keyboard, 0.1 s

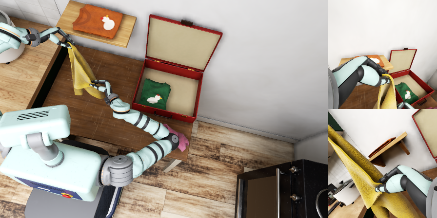R -230 951 513, -97 12 23, 23 0 97, 0, tips 13 33 106, 19 45 106, 2 40 106. L -283 735 566, 76 62 -19, -24 0 -97, 0, tips 13 -32 105, 19 -45 106, 3 -42 105. Base. Camera 2036, 11 92 38, 99 -12 0

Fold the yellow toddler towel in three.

R> d3 r2 s1 l1 L> a2 s1
